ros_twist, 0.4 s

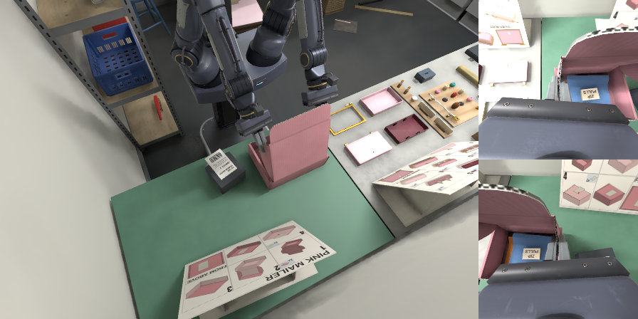R 539 -121 1020, 69 5 -72, 12 -99 4, 3. L 540 124 1021, 69 -5 -72, -12 -99 -4, 2. Base. Camera 886 -354 1754, -42 17 -89, 43 90 -3

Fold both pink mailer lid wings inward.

right_twist: {linear: {x: -0.075, y: 0.010, z: -0.074}, angular: {x: 0.12, y: -0.70, z: -0.26}}
right_gripper: {position: 0.004}
left_twist: {linear: {x: -0.075, y: -0.008, z: -0.074}, angular: {x: -0.12, y: -0.71, z: 0.26}}
left_gripper: {position: 0.004}
cmd_vel: {linear: {x: 0.000, y: 0.000}, angular: {z: 0.000}}
